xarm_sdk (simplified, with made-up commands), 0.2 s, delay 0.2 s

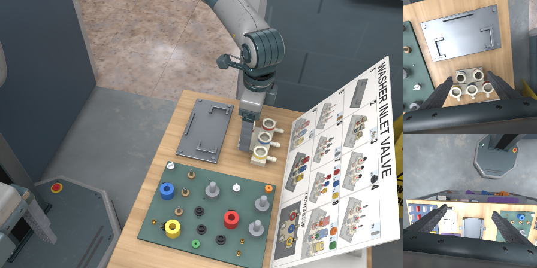R 475 -277 238, 0 0 -100, 0 100 0, 128. L 673 269 38, 0 0 -100, -4 100 0, 98. Camera 777 -346 776, -23 59 -78, 93 36 0
right.set_servo_cartesian([475.2, -277.5, 238.3, 180.0, -0.1, 180.0])
right.set_gripper_position(850)
left.set_servo_cartesian([673.2, 268.7, 37.7, 180.0, 0.2, -177.6])
left.set_gripper_position(653)

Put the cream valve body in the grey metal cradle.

right.set_servo_cartesian([475.3, -277.5, 238.2, 180.1, -0.1, 180.0])
left.set_servo_cartesian([673.3, 268.4, 15.1, 180.0, 0.3, -177.6])
